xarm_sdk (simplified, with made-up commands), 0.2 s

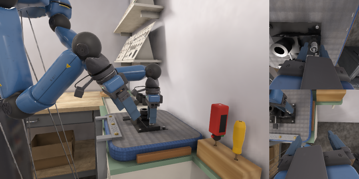R 482 -265 220, 47 23 -85, 44 -90 0, 94. L 593 -50 108, 0 0 -100, 7 -100 0, 42. Base. Camera 491 -733 368, 3 98 -17, 100 -3 1
right.set_servo_cartesian([482.4, -265.4, 219.5, 179.7, -31.7, 26.1])
right.set_gripper_position(850)
left.set_servo_cartesian([593.5, -49.6, 107.6, -179.9, -0.2, 3.8])
left.set_gripper_position(378)
base.move(0.0, 0.0, 0.0)

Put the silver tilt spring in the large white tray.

right.set_servo_cartesian([482.3, -265.2, 219.6, 179.8, -31.7, 26.1])
left.set_servo_cartesian([593.5, -49.6, 107.4, -179.9, -0.2, 3.8])
left.set_gripper_position(16)
base.move(-0.1, 0.1, 0.0)
